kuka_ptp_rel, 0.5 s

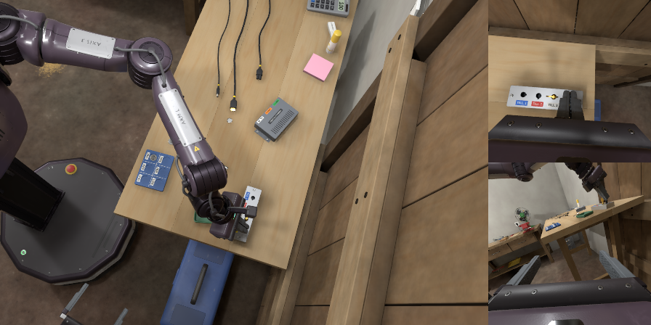R joints 32 66 -79 84 -3 62 -126, 419 -196 -7, 16 98 -10, 95 -18 -25, 110. L joints 79 21 -87 66 -61 -30 -50, 685 102 52, 50 3 -86, 6 -100 0, 1. Torso joints 708. Camera 673 -115 1129, -5 34 -94, 93 36 8

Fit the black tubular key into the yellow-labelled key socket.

L: PTP_REL {A1 -0.87, A2 -0.17, A3 -0.58, A4 -0.60, A5 1.49, A6 -0.10, A7 -0.69}
L: GRIP(0.0)
